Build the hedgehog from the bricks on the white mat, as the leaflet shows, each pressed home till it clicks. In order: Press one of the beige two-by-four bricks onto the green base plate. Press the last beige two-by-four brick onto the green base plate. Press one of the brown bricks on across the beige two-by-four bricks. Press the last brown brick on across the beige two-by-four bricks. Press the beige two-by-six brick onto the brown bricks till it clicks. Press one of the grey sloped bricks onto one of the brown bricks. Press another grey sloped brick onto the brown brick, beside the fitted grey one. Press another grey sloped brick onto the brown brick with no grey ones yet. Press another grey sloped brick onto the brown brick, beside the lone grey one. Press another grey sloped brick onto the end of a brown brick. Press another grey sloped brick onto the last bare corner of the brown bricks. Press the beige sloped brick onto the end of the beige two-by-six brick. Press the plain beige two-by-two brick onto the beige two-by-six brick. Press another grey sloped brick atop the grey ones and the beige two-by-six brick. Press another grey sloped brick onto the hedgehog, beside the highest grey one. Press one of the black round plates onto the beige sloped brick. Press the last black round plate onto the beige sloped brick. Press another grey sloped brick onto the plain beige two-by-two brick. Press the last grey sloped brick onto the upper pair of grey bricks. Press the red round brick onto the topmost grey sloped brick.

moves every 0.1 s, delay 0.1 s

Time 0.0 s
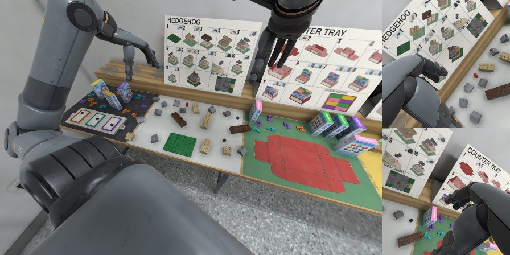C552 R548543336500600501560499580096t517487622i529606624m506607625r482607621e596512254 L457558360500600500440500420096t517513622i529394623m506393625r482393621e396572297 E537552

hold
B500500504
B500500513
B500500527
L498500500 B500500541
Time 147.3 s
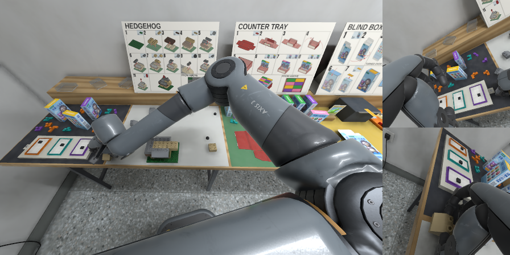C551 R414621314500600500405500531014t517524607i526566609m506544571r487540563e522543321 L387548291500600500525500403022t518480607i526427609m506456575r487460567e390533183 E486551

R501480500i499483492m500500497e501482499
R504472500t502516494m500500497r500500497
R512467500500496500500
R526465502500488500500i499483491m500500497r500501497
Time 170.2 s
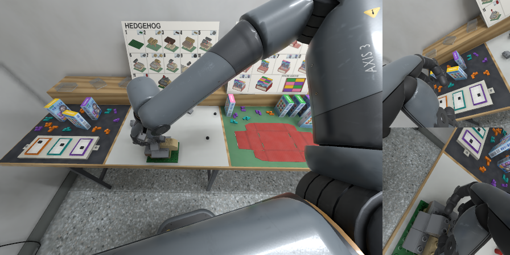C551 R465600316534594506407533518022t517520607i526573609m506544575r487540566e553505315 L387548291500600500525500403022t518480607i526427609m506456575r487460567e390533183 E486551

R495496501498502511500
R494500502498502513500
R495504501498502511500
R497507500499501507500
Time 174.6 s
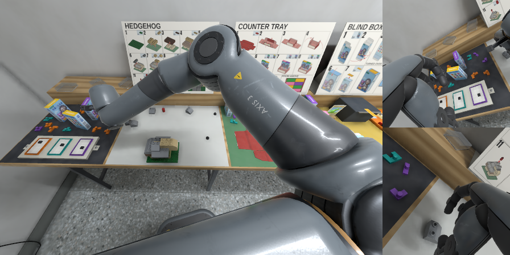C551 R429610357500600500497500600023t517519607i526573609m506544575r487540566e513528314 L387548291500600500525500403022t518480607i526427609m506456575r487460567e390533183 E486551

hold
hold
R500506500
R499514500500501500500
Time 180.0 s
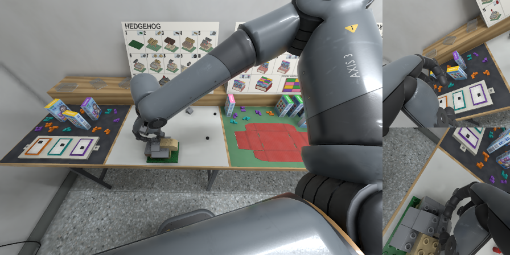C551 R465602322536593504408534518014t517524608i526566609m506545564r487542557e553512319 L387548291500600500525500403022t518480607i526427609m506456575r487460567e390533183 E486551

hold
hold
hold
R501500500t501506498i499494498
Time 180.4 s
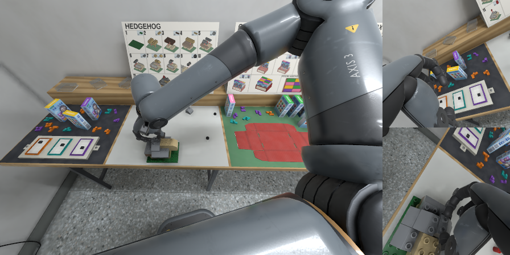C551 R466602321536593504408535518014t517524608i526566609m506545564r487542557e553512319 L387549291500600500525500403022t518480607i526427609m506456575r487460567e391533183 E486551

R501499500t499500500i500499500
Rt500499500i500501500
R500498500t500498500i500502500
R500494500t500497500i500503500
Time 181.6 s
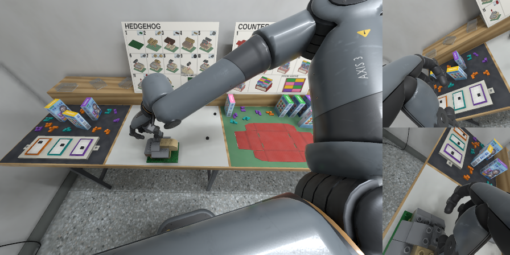C551 R461601321514599502403514520023t517519607i526574609m506543574r487541566e561514319 L387549291500600500525500403022t518480607i526427609m506456575r487460567e390533183 E486551

R500507500
R500507500
R501508500
R501510500t500500501
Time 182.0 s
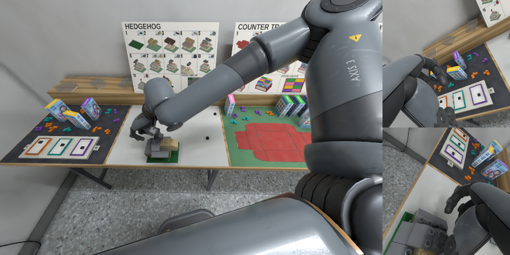C551 R461603322514599502403513519022t517519606i526574609m506544574r487540566e560516320 L387548291500600500525500403022t518480607i526427609m506456575r487460567e390533183 E486551

R500511500
R500513500
R500515500
Rt501501502
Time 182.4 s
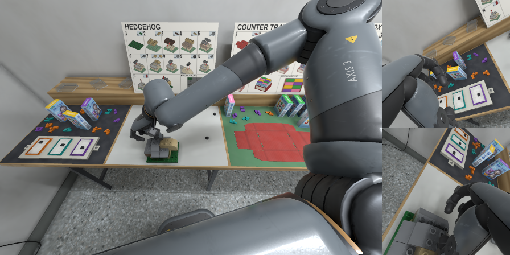C551 R460603322514599502403514519023t516519606i526574609m506544574r487540566e559516321 L387548291500600500525500403022t518480607i526427609m506456575r487460567e390533183 E486551

R500516501
Rt502501503
Rt503501503
Rt503502503
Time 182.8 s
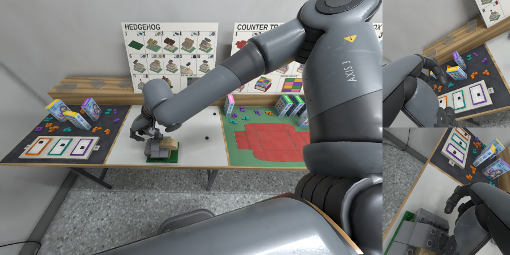C551 R460603322515599502403514519024t515518606i526574609m506544574r487540566e559516321 L387548291500600500525500403022t518480607i526427609m506456575r487460567e390533183 E486551

Rt504502503
hold
Rt504503503
R502514501t504502504 Lt500497500i500503500
R502507500e504502500 Lt500498500i500502500
R501498500t505502504 Lt500493499i499507498m500500498r500500498
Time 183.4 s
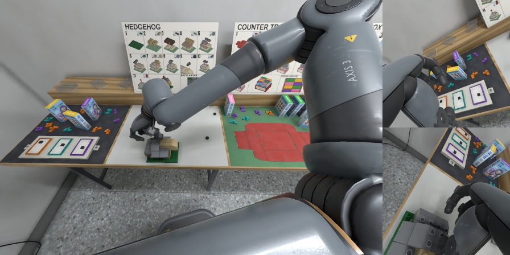C551 R460603322515599501403515519024t516518607i526574609m506544574r487540566e559515320 L387548291500600500525500403020t518479607i526429609m506456575r487460567e390533183 E486551

R501492500 Lt500497500i500503500m500500501r500500501
R501487500 Lt500497500i500504499m500500499r500500499
R501477500t499500499 Lt500502501i500499501m500500501r500500501
R501467500t497499498 Lt500501500i500502500
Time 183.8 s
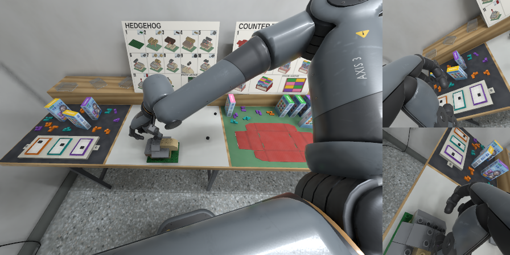C551 R461599321514599501403514519022t521520611i526574609m506544574r487540566e562512318 L387548291500600500525500403013t518475607i526433608m506456574r487460566e390533183 E486551

R503457501t497499497e511481487 Li500499501
R506450502t498499498e515480485
R512444502500501500500e521483483
R520443503500503500500e526487481 Li500499500
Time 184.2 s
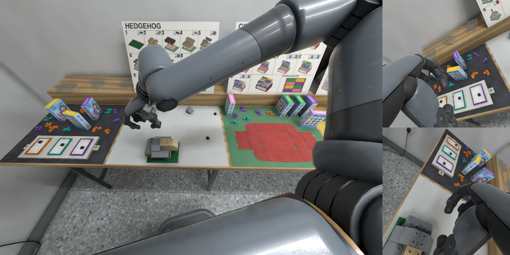C551 R463582322514599502403513519023t518519608i526574609m506544574r487540566e567506314 L387548291500600500525500403015t518476607i526433609m506456575r487460567e391533183 E486551

R530447505500506500500e533490479
R539452507500509500500e539494476
R548461508500512501500e544500472
R555470509499515501500e547507469
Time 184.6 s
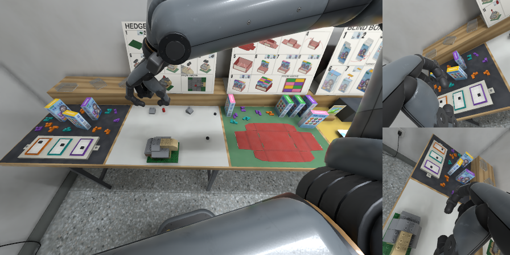C551 R477557324512599501405511530023t517519608i526574609m506544574r487540566e587502301 L387548291501600500525500403015t518476607i526432609m506456575r487460567e391533183 E486551

R559477510499517501500e546513466
R561483510500518501500e544518464
R562488510501519501500
R563491510501519501500
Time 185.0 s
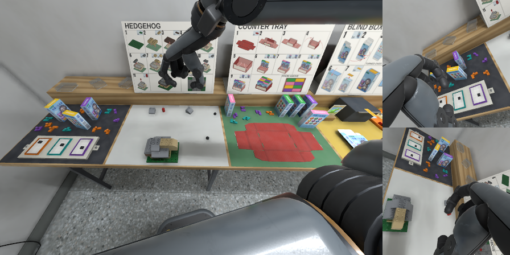C551 R499548328509600498414509550023t517519608i526574609m506544574r487540566e602508290 L387548291501600500525500403015t518476607i526432609m506456575r487460567e390533183 E486551

R563493511500520501500
R563496511500520501500
R563498510501520501500
R563499510501521501500
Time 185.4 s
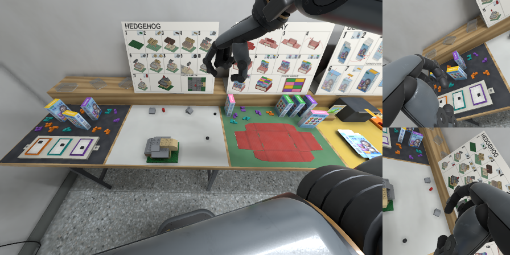C551 R527545332504600497432505573023t517519608i526574609m506544574r487540566e617521273 L387548291501600500525500403015t518476607i526432609m506456575r487460567e390533183 E486551

R564499510501521500500e512530467
R563501510502521500500
R557502510502519500500
R549504508501516500500
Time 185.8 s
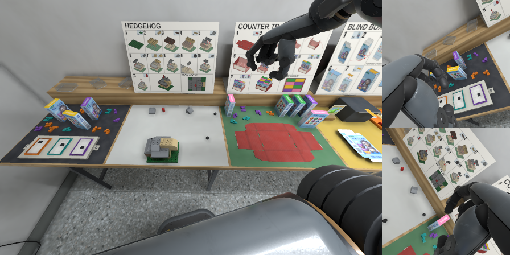C551 R557545337501600499461501592023t517519608i526574609m506544574r487540566e623535254 L387548291500600500525500403015t518476607i526432609m506456575r487460567e390533183 E486551

R536505506501511500500
R524506504501506499500
R512504502500503499500
R504502501
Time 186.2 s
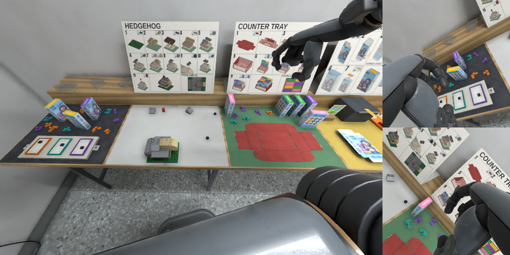C551 R570547339500600500473500596023t517519608i526574609m506544574r487540566e623538249 L387548291500600500525500403015t518476607i526432609m506456575r487460567e390533183 E486551

hold
hold
hold
L500500501
L500499503500500501500
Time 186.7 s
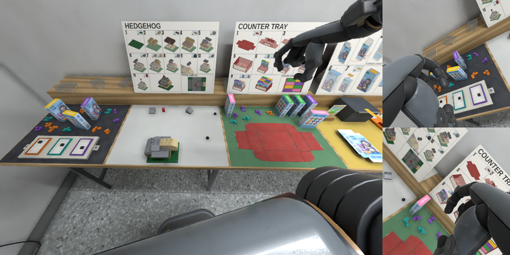C551 R571547340501600500474500597023t517519608i526574609m506544574r487540566e623538249 L387548291500600500525500403015t518476607i526432609m506456575r487460567e390533183 E486551

L500497506500500502500
L499496510500501502500
L499495513499501502500
L500493517499501503500
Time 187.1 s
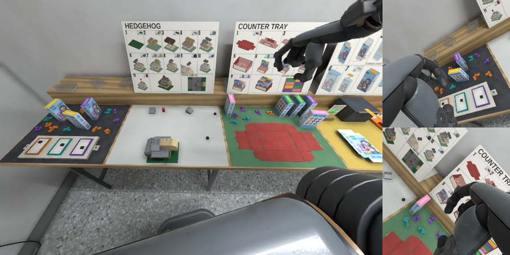C551 R571547340501600500474500597023t517519608i526574609m506544574r487540566e623538249 L387547295498600500524500403015t518476607i526432609m506456575r487460567e389532185 E486551

L501492520500502504500
L502492524500503504500
L504491528500503505500
L506491531500503505500
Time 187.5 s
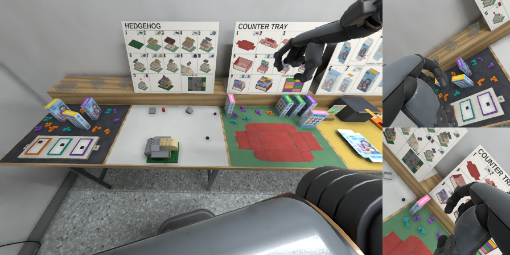C551 R571547340501600500474500597023t517519608i526574609m506544574r487540566e623538249 L387543306491600499520500402015t518476607i526432609m506456575r487460567e383526198 E486551

L509491535501504505500
L512492538501504505500
L516493541501504505500
L520494544501505504500
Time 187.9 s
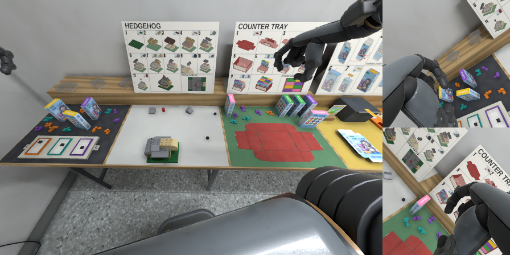C551 R571547340501600500474500597023t517519608i526574609m506544574r487540566e623538249 L391540320485599499515502401015t518476607i526432609m506456575r487460567e380522210 E486551

L525496546502505504500
L530499547502506503500
L535501548502506503500
L539503548502506502500e508502554
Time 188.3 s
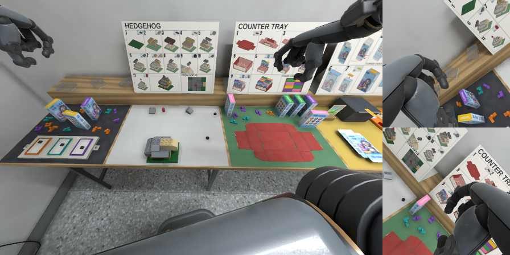C551 R571547340501600500474500597023t517519608i526574609m506544574r487540566e623538249 L405539343479598503506504400015t518476607i526432609m506456575r487460567e380518237 E486551

Re500503501 L544507547502506501500e512506555
L548511545502506501500e516509553
L553513543502507500500e520513552
L557515539502506499500e524515550
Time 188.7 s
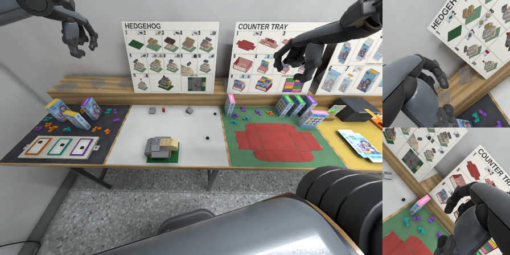C551 R571547340501600500474500597023t517519608i526574609m506544574r487540566e623539249 L422542361478597506497505400015t518476607i526432609m506456575r487460567e385521255 E486551

L559518535502506498500e528516547
L562520532501506498500e531518543
L564523527501506497500e534520541
L565525522500505497500e536522536
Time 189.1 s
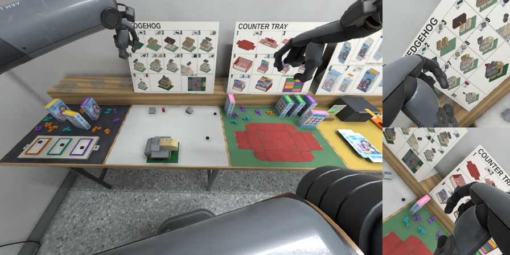C551 R571547340501600500474500597023t517519608i526574609m506544574r487540566e623539249 L452552377483598508488506401015t518476607i526432609m506456575r487460567e401530281 E486551

L565525517500505496500e538524532
L565526512500505496500e538525527
L563526507499504496500e538524522
L561525503499504496500e540522519
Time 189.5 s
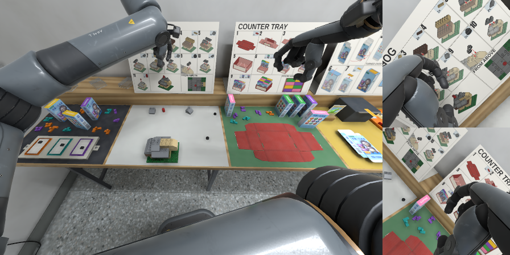C551 R571547340501600500474500597023t517519608i526574609m506544574r487540566e623539249 L478562383488599508482506402015t518476607i526432609m506456575r487460567e413538291 E486551

L559525500499503496500e538521514
L556523496499503496500e536520510
L552523493498503497500e535521507
L547520492498503497500e533518505
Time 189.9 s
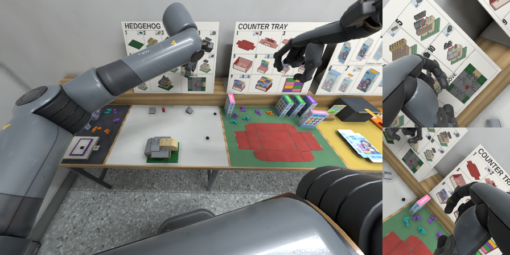C551 R571547340501600500474500597023t517519608i526574609m506544574r487540566e623539249 L503572382494600505477504403015t518476607i526432609m506456575r487460567e430547298 E486551

L543518490498502497500e530517502
L539516489498502498500e528515500
L534515489499502498500e523511500
L528512490499501498500e518508499
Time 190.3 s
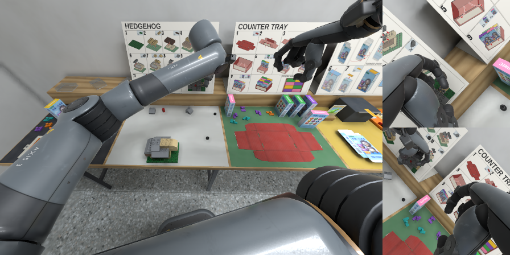C551 R571547340501600500474500597023t517519608i526574609m506544574r487540566e623539249 L524580377498600502474501403015t518476607i526432609m506456575r487460567e446555299 E486551

L523510491499501498500e516508499
L518508493499501499500e514508498
L513505495499501499500
L507503497
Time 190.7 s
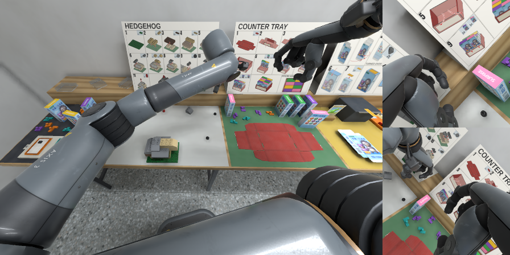C551 R571547340501600500474500597023t517519608i526574609m506544574r487540566e623539249 L532583374500600500473500404015t518476607i526432609m506456575r487460567e452557299 E486551

L502501498
hold
hold
hold
L500510500
